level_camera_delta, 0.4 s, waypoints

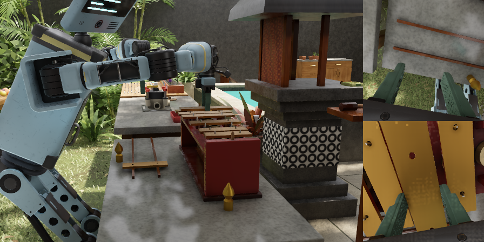R 98 252 1411, -1 100 1, 14 1 -99, 48. L -194 226 1729, 0 100 -1, 14 -1 -99, 54. Base. Camera 506, 0 22 98, 100 1 0

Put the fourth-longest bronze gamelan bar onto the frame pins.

R515507502501497500490 L499500500499500500500 B500500500
